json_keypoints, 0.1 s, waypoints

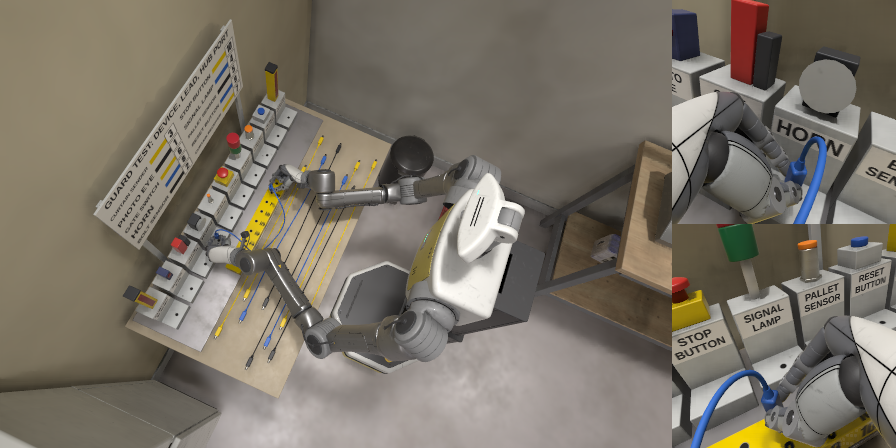R 694 -133 91, 46 54 -71, 77 -64 2, 3, tips 16 35 135, 17 60 136, 7 49 68, -11 47 60. L 781 143 89, 46 -53 -71, -77 -64 -2, 2, tips 16 -37 134, 18 -61 135, 7 -49 68, -11 -47 60. Base. Camera 341 439 1580, 4 -34 -94, -91 -40 10
{"right": {"points": [638.4, -197.5, 175.5, 685.2, -125.9, 90.5, 702.6, -140.5, 90.9], "thumb": [16.0, 35.2, 134.5], "index": [17.4, 59.5, 135.5], "middle": [6.7, 48.8, 68.1], "ring": [-11.1, 46.8, 60.2]}, "left": {"points": [726.0, 206.3, 174.9, 772.9, 135.6, 89.3, 789.8, 149.8, 89.7], "thumb": [16.3, -36.8, 133.7], "index": [17.9, -61.2, 135.3], "middle": [7.0, -48.9, 67.6], "ring": [-11.4, -46.6, 60.3]}, "base": [0.0, 0.0, 0.000]}

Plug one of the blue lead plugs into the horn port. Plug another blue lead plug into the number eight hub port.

{"right": {"points": [637.5, -197.5, 174.5, 685.3, -126.7, 89.5, 700.7, -139.5, 89.9], "thumb": [20.9, 70.4, 119.4], "index": [24.3, 27.0, 118.3], "middle": [6.6, 48.8, 68.0]}, "left": {"points": [726.1, 206.3, 173.7, 773.5, 136.1, 88.1, 789.4, 149.5, 88.5], "thumb": [19.6, -68.2, 119.7], "index": [23.7, -30.0, 119.2], "middle": [6.9, -48.7, 68.1], "ring": [-11.5, -46.7, 60.4]}, "base": [0.3, -0.9, -0.001]}
